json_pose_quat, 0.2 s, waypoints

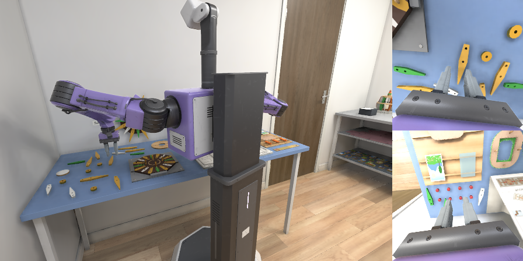R 325 -656 146, 0 2 -100, 17 99 2, 27. L 513 306 43, 0 -1 -100, 37 93 -1, 33. Base. Camera -527 516 455, 76 -58 -29, -62 -79 -2
{"right": {"position": [0.325, -0.656, 0.146], "rotation": [0.002, -0.086, -0.996, -0.008], "gripper": 0.027}, "left": {"position": [0.513, 0.306, 0.043], "rotation": [0.000, 0.186, 0.982, -0.003], "gripper": 0.033}, "base": [0.000, 0.000, 0.000]}

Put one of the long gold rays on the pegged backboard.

{"right": {"position": [0.316, -0.724, 0.120], "rotation": [-0.001, -0.099, -0.995, -0.002]}}
